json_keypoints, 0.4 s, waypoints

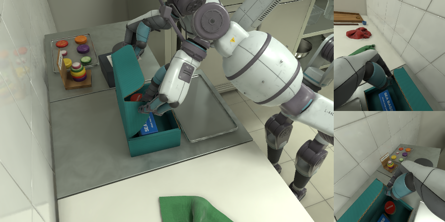R 750 -264 186, 60 26 -76, 15 -96 -22, 0, tips 24 49 153, 25 69 155, 9 56 79. L 805 -68 183, 47 -46 -75, -48 -85 22, 0, tips 23 -48 153, 25 -69 155, 9 -56 78. Base. Camera 1026 398 670, -37 -60 -71, -85 53 -1
{"right": {"points": [678.3, -295.6, 276.5, 748.9, -254.4, 188.0, 751.8, -273.7, 183.6], "thumb": [24.4, 48.6, 153.4], "index": [24.6, 69.4, 155.0], "middle": [9.0, 56.1, 78.7]}, "left": {"points": [748.9, -12.0, 273.6, 800.1, -76.2, 185.6, 809.8, -59.3, 181.2], "thumb": [22.5, -48.1, 153.2], "index": [24.6, -69.1, 154.6], "middle": [8.7, -55.7, 78.1]}, "base": [0.0, 0.0, 0.000]}

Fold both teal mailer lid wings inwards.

{"right": {"points": [684.7, -279.9, 275.8, 754.4, -237.4, 187.2, 757.6, -256.6, 182.7], "thumb": [26.0, 58.9, 149.6], "index": [26.6, 56.5, 150.7], "middle": [9.1, 55.7, 78.6]}, "left": {"points": [749.5, -15.3, 273.7, 799.4, -80.6, 185.7, 809.4, -63.9, 181.2], "thumb": [23.6, -59.1, 150.2], "index": [26.5, -57.5, 150.9], "middle": [8.7, -55.7, 78.0]}, "base": [-0.1, 0.0, 0.000]}
